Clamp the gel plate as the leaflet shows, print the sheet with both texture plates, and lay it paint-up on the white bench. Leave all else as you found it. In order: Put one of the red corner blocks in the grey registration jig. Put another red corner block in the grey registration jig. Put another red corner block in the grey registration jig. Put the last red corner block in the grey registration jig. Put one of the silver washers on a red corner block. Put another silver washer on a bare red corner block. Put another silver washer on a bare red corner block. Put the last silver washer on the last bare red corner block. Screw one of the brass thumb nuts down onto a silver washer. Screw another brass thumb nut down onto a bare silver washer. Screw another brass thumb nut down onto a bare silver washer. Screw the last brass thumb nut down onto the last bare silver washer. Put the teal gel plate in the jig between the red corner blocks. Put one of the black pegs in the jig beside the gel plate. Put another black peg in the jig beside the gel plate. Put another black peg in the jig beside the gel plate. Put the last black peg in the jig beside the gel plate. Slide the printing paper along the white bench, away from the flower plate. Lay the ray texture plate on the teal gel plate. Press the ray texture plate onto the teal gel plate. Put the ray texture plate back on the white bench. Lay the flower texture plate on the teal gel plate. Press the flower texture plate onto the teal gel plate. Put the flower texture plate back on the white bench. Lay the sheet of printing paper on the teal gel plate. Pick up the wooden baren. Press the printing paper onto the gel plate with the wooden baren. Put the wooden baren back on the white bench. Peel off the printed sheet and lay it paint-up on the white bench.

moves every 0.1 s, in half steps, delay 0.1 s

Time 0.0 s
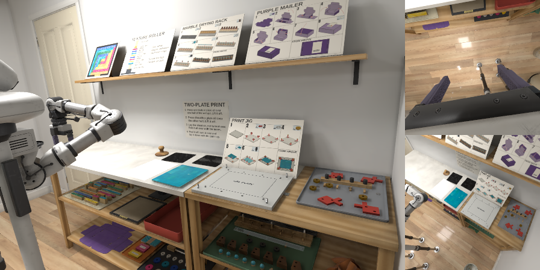C513 R320578557500600500588500453110e401541521

hold
R500494500
R500480500e500482500
R500464500e500464500
R500454500e500454500
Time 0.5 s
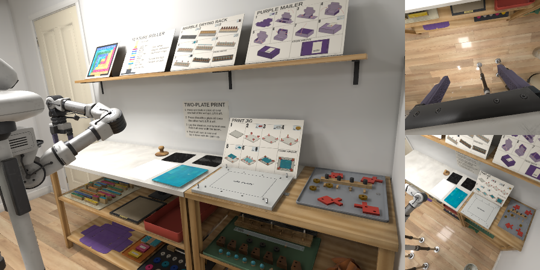C513 R320573557500600500588500453110e400537521

R500454500e500454500
R500458500e500456500
R500472500e501468501
hold
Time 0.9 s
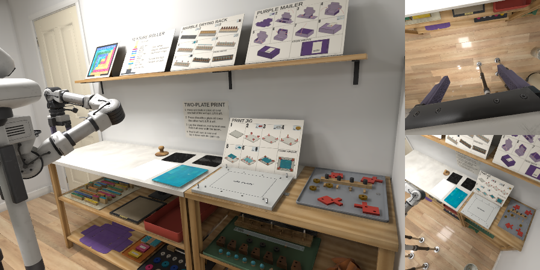C513 R320565557500600500588500453110e401529521

hold
hold
hold
hold
R503502503500502500500
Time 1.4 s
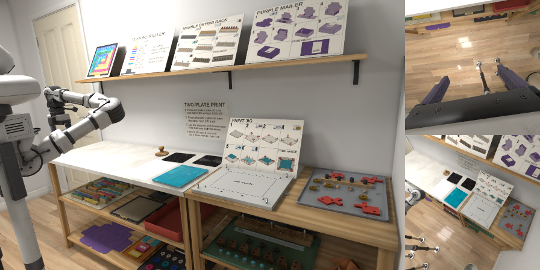C513 R320565557500600500588500453110e401528521

R519518517500512500500
R554546542500530503500
R598580564500550503500e545536452
R633606569500562503500e552546436
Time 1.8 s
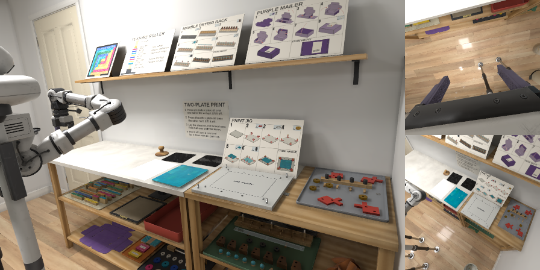C513 R331574565499600499576501435110e406533516

R650618556501564499500e553550428
R639610533500556497500e544546433
R602580514500538497500e529532450
R552540505501520499500e515516472
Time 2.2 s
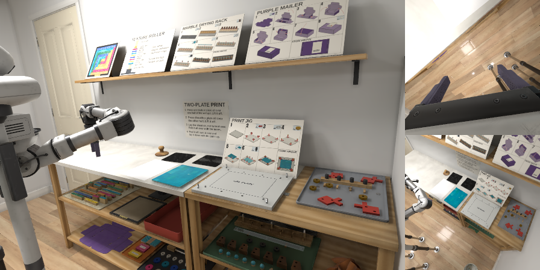C513 R359596573499600499546500411110e415543502

R517512500
hold
hold
hold
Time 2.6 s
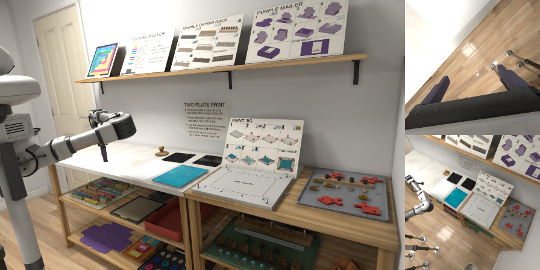C513 R361598573499600500543500410110e416543501

B502499497
B507496491
B514492482
B522488472
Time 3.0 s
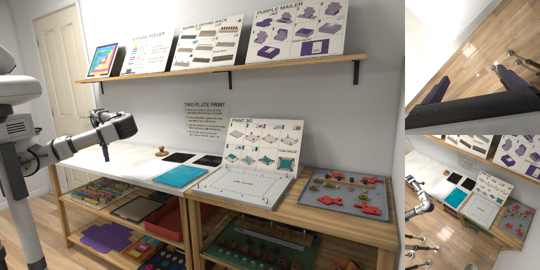C513 R370598574500600500540500408110e421543500

R501502501 B529484463
B536480455
B541477447
B546474440
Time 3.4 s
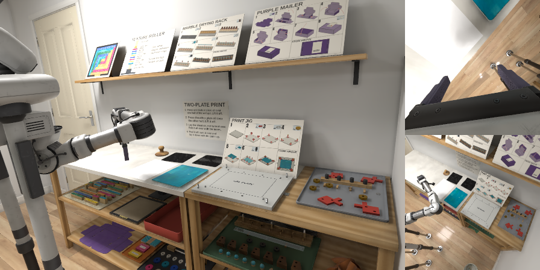C513 R401598573500600500529500404110e445543493

B550471435
B554468430
B557465425
B559464422
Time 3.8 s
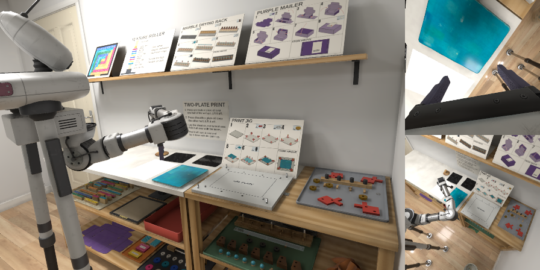C513 R461598560500600500505500400110e480543475

B560463421
B561463420
B561463420
B559464421
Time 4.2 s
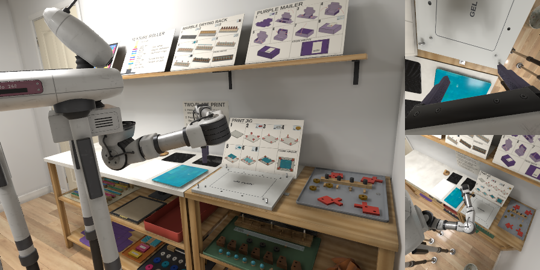C513 R517598533499600500481500402110e515543446

B557465424
B555467428
R499498499499500499500 B551470433
R500500500 B547473439
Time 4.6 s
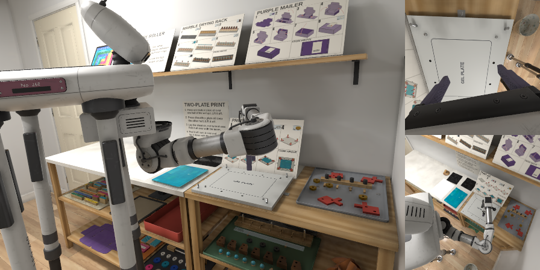C513 R556598502500600500463500407110e540543413

B542476445
B537479452
B531483460
B524487469
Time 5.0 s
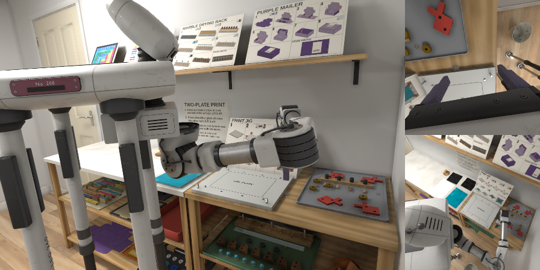C513 R581598474500600500450500413110e553543388

B517491478
B510495488
hold
hold
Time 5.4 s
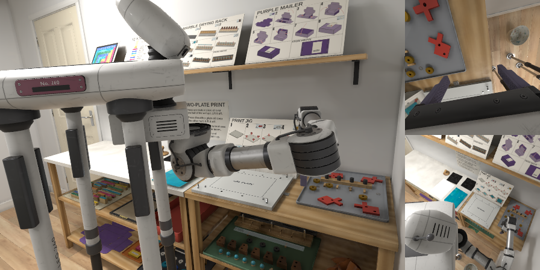C513 R588598465500600500447500415110e556543380

hold
hold
hold
R531522518500520500460
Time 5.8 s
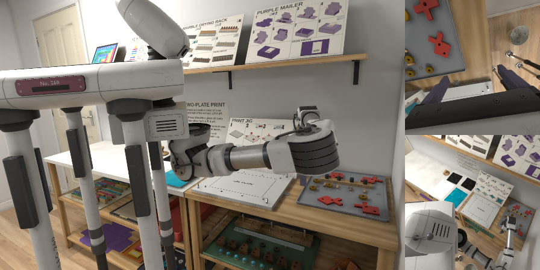C513 R588598466500600500445500416110e556543381

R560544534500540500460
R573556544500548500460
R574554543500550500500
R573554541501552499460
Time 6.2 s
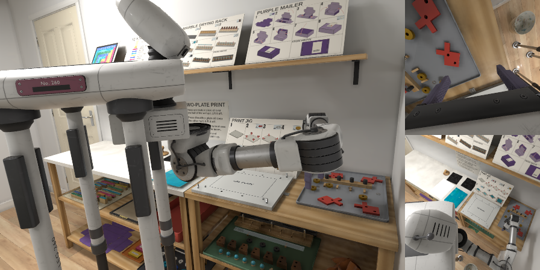C513 R604609474499600500419499441084e564547391

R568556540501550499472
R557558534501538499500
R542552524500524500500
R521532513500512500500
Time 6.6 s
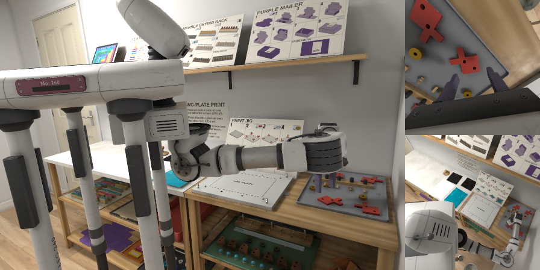C513 R615620481499600500407499462063e570553402

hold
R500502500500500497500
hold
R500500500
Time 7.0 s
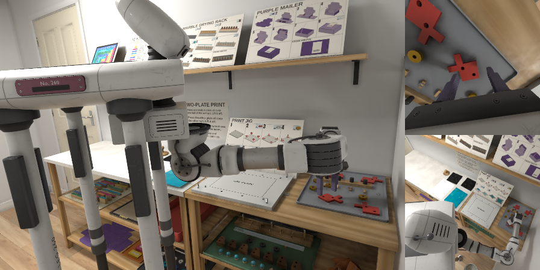C513 R615621481500600500407500463063e570554402

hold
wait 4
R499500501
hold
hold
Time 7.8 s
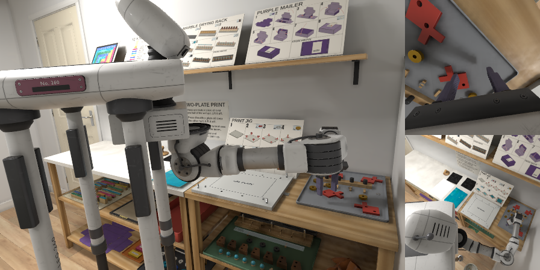C513 R615621481500600500407500463063e570554402

hold
R519486526500504500500
R538478552500508500500
R543496559500508500500
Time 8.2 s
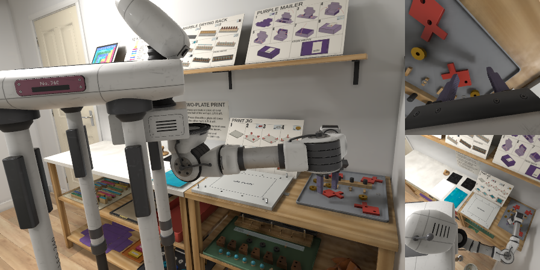C513 R620618488500600500406500466063e573553408

R534518547500506500500
R521518527
hold
hold
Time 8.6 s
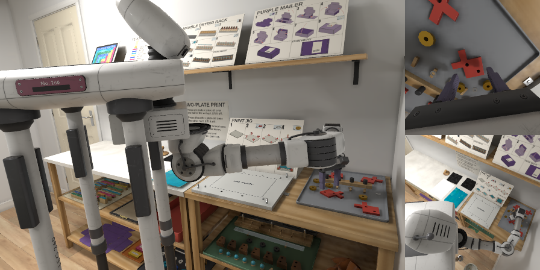C513 R623621493500600500405500468063e575555417

hold
hold
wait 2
R496520501
R493538504
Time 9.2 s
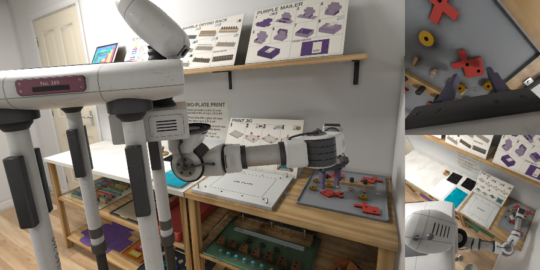C513 R623621493500600500405500468063e575556416

R493540504
R497528503
R500514500
hold
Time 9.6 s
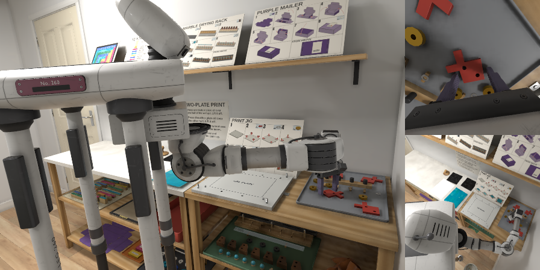C513 R622629493500600500405500468063e575559417

hold
R500500500500500500460
R500500500500500500460
R500500500500500500460
hold
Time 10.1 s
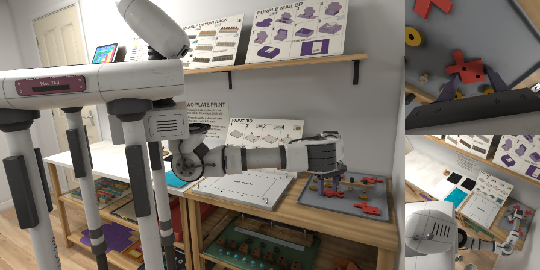C513 R622629493500600500405500468050e575559417

R500500500500500500460
R500500500500500500490
R500500500500500500490
R500500500500500500490
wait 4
R489458503
R472422505500498500500
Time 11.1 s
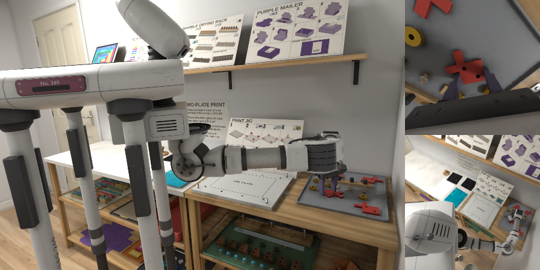C513 R622626494500600500405500468049e575557416

R442428511500492500500
R415462521500486500500
R400486523499484501500
R396494525500484503500
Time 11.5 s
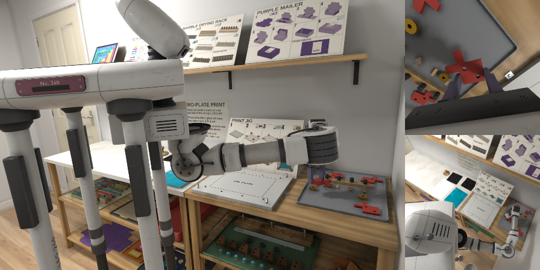C513 R605616497501600500408501460049e573550412

R395498526501486501500
R396500525500486500500
R395500523500486500500
R393500524500486503500
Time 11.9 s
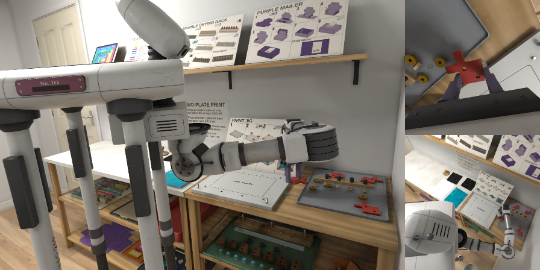C513 R580615503501600500414501449049e573548412

R395500526500484503500
R396500525500484500500
R396498525500486500500e508500534
R396498525501486501500
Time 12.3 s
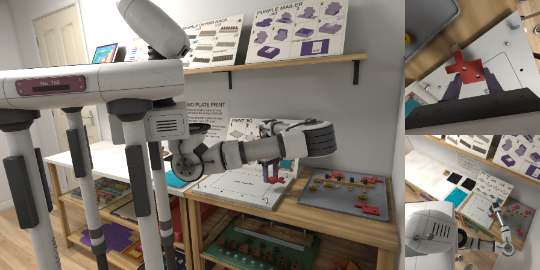C513 R560615507501600500419501441049e574547418

R396500525501486501500
R395500523500484500500
R395500523499484501500
R396500525499486501500
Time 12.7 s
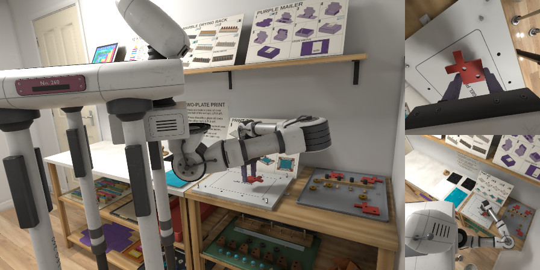C513 R538615512500600500426500432049e576546431

R396500525501486501500
R396500525501486501500
R395500523500484500500
R395500523500484500500
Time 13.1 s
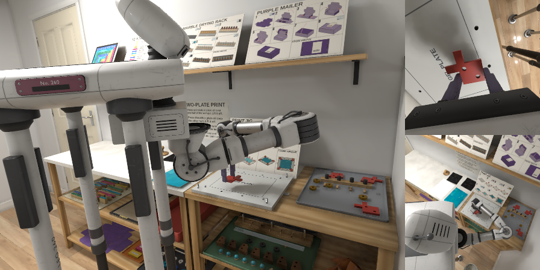C513 R516615517500600500434500425049e574545450

R395500523501486501500
R398500523500486503500
R408508522499486501500
R426516518500490500500
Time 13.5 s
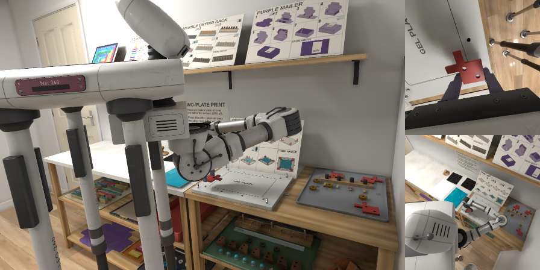C513 R494616522500600500442500418049e568544471

R457514510
R486506503501498501500
hold
hold
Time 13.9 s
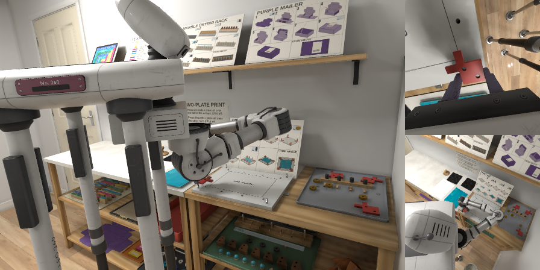C513 R489618523500600500444500417049e565545477

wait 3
R497500500
R496502498
R497510500
R500518500
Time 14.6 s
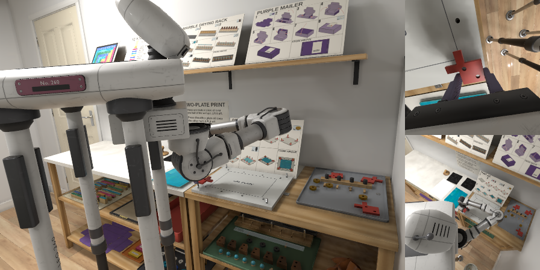C513 R488619523500600500445500417049e565546477

R500524500
R499528499
R499526499
R500520500
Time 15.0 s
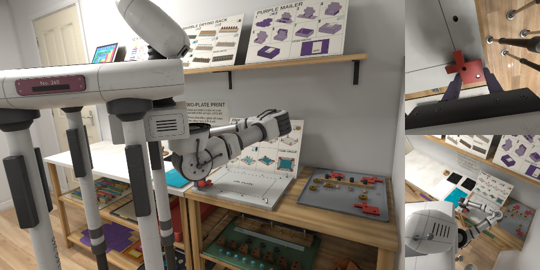C513 R488624523500600500444500417049e565548478

hold
hold
R499504501
R500496500
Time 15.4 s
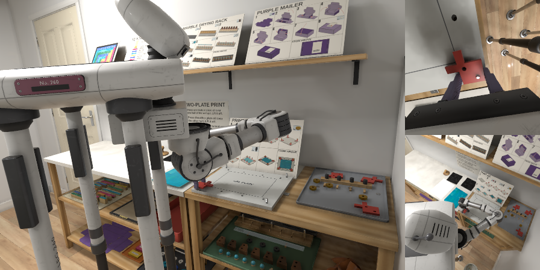C513 R488624523500600500444500417049e565548478

hold
R499496501
hold
hold
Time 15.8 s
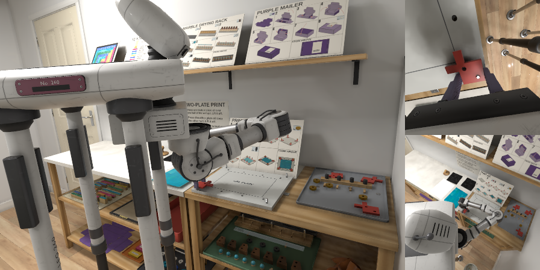C513 R488623523500600500445500417049e565548478

hold
R500500503
hold
R500502503
R500504503
R500508503
R500510503
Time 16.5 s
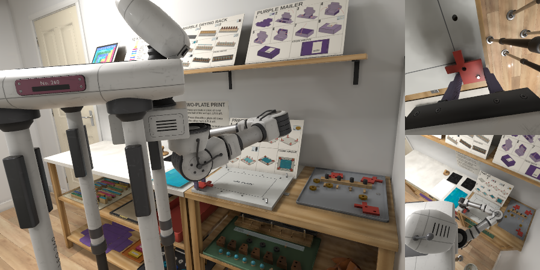C513 R488624523500600500445500417049e565548478

hold
R499512501
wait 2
R500502503
R500496503
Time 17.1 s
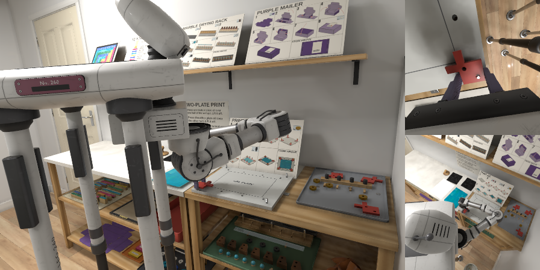C513 R488624523500600500445500417049e565548478

R500494503
hold
hold
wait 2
R500506503500502500500
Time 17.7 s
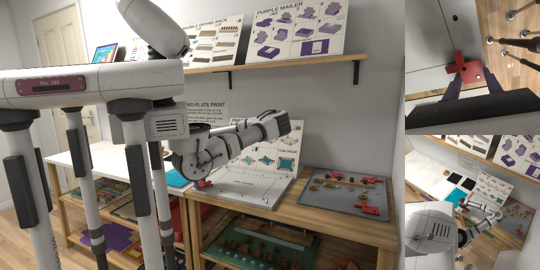C513 R488623523500600500445500417049e565548478

R498512504
R498510504
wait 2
R498502504
R498494504
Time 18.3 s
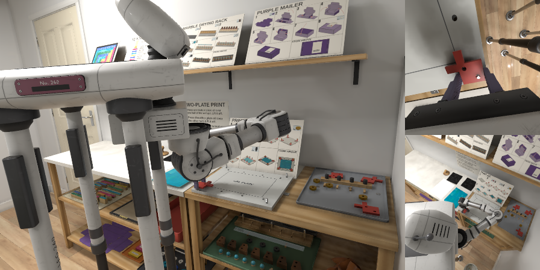C513 R488624523500600499444499417049e565548479

hold
R498494504
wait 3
R498500504
R498504504
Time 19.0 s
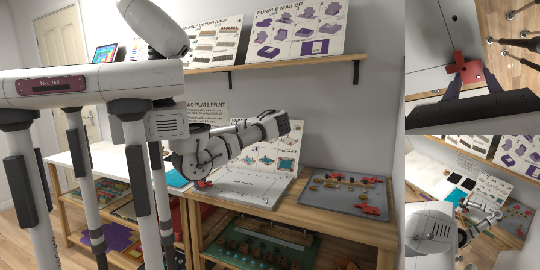C513 R488623523500600499444500417049e565548478

R498508504
R498512504
hold
hold
R498502504
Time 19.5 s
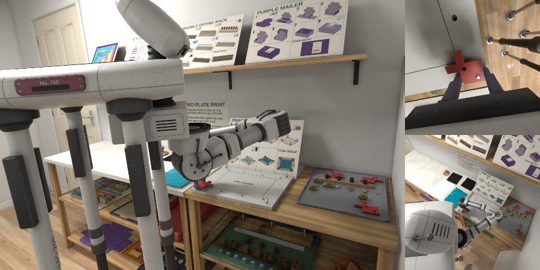C513 R488624523500600499444499417049e565548479

R498494504503502500500
R498492504e503506497
Re501504499
hold
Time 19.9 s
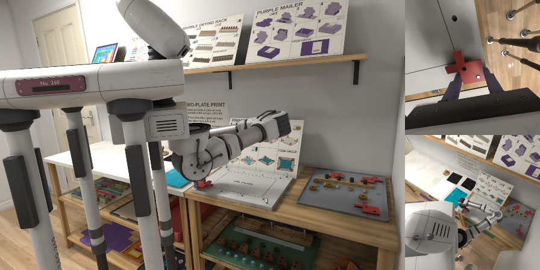C513 R488623523500600500444500417049e565548478

hold
hold
R498502504
R497506506
R497510506
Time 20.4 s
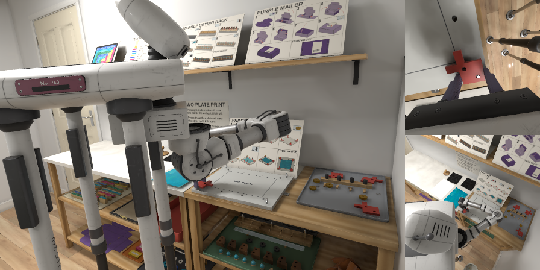C513 R488624523500600500444500417049e565548478

R497512506
R498510504501500501500
hold
hold
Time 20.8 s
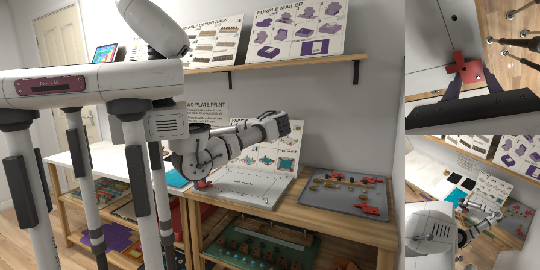C513 R488624523500600499444499417049e565549478

R498502504
R498494504
R498492504
hold
hold
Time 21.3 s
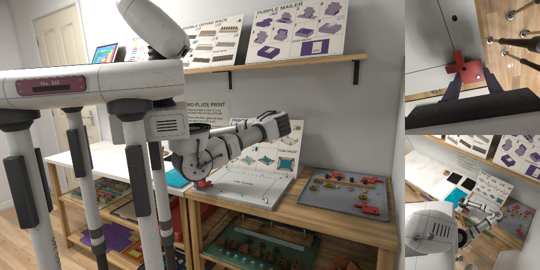C513 R488623523500600500444500417049e565548478

hold
hold
hold
R499498501
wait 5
R499502501
R499506501
R499510501
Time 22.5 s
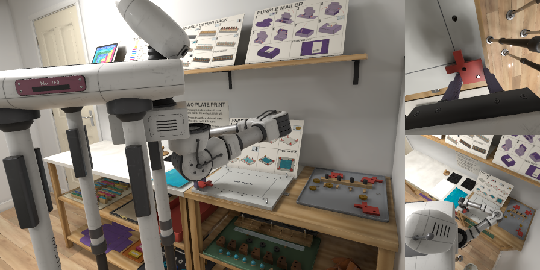C513 R488623523500600500444500417049e565549478

R499510501
R499510501
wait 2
R499504501
R497496500
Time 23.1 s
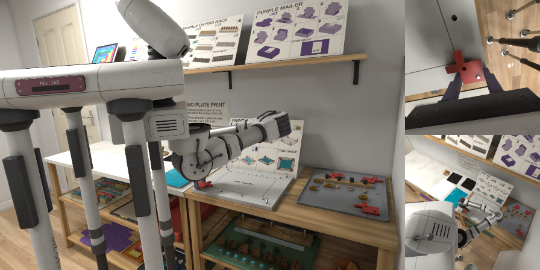C513 R488624523500600500444500417049e565549478

hold
hold
R499498501
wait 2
R499502501
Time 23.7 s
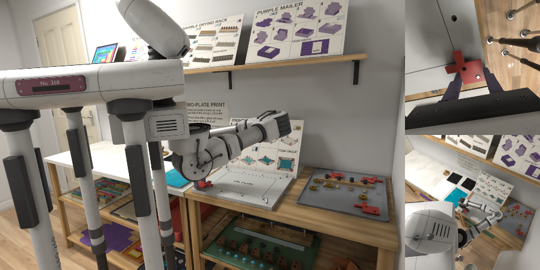C513 R488623523500600500444500417049e565548478

R499506501
R499510501
R499512501
hold
